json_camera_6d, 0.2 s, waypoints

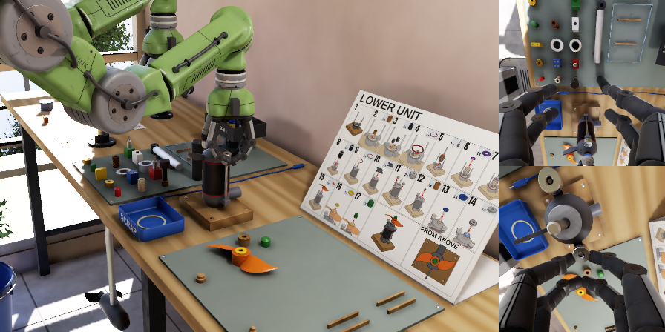R -41 -17 1104, -3 93 37, 97 -6 23, 13, tips 16 -14 145, 18 15 146, -18 5 142, -18 -5 142. L -198 -173 1276, -3 92 38, 84 -18 52, 65, tips 19 41 146, 18 -41 147, -18 -41 147, -18 41 147. Base. Camera 555, 4 -92 -38
{"right": {"position": [-0.041, -0.017, 1.104], "rotation": [-0.238, -0.371, 0.898, 0.971, -0.059, 0.232], "gripper": 0.013, "thumb": [0.016, -0.014, 0.145], "index": [0.018, 0.015, 0.146], "middle": [-0.018, 0.005, 0.142], "ring": [-0.018, -0.005, 0.142]}, "left": {"position": [-0.198, -0.173, 1.276], "rotation": [-0.549, -0.335, 0.765, 0.835, -0.183, 0.519], "gripper": 0.065, "thumb": [0.019, 0.041, 0.146], "index": [0.018, -0.041, 0.147], "middle": [-0.018, -0.041, 0.147], "ring": [-0.018, 0.041, 0.147]}, "base": [0.000, 0.000, 0.000]}

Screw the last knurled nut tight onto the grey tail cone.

{"right": {"position": [-0.042, -0.021, 1.106], "rotation": [-0.235, -0.374, 0.897, 0.971, -0.058, 0.230], "gripper": 0.013, "thumb": [0.016, -0.014, 0.145], "index": [0.018, 0.016, 0.146], "middle": [-0.018, 0.006, 0.142], "ring": [-0.018, -0.007, 0.142]}, "left": {"position": [-0.198, -0.173, 1.277], "rotation": [-0.549, -0.335, 0.766, 0.835, -0.183, 0.519], "gripper": 0.065, "thumb": [0.019, 0.041, 0.146], "index": [0.018, -0.041, 0.147], "middle": [-0.018, -0.042, 0.147], "ring": [-0.018, 0.041, 0.147]}, "base": [0.000, 0.000, 0.000]}
